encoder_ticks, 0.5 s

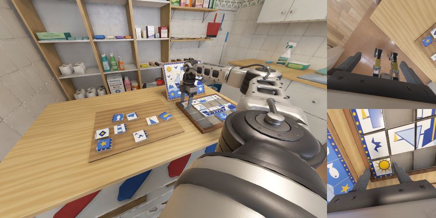R joints 86 92 -88 80 -89 88 107, 339 -599 35, 0 0 -100, -87 49 0, 66. L joints 129 39 -99 104 -57 98 -115, 377 145 246, 0 0 -100, 0 -100 0, 110. Torso joints 380. Base. Head -52 36. Camera 94 -69 390, 50 -64 -58, -78 -62 0
3026,3093,1046,2958,1031,3047,3271,66,3511,2494,923,3235,1395,3164,742,110,380,0,0,2048,1460,2453

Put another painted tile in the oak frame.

3043,3066,1094,3000,1021,3112,3104,66,3511,2494,923,3235,1396,3164,742,110,380,0,0,2048,1460,2453
